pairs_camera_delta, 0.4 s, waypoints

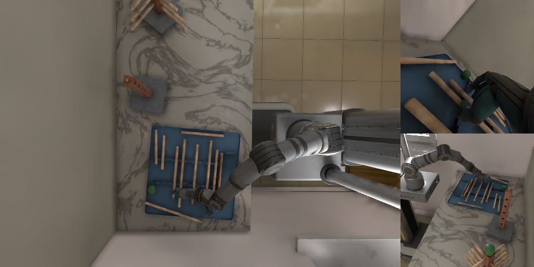R -88 259 1074, -32 -6 95, -94 -7 -32, 9, tips 14 24 90, 15 55 92, 5 37 63. Base. Camera 1106, 3 3 -100

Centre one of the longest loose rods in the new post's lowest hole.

position x=-9 y=-1 z=+24 rotation rx=-0.1 ry=-0.1 rz=-0.2 grip=+1 thumb thumb_x=+0 thumb_y=+0 thumb_z=+0 index index_x=+0 index_y=+0 index_z=+0 middle middle_x=-1 middle_y=+0 middle_z=+0 | base forward=+0 left=+0 turn_left=+0.0
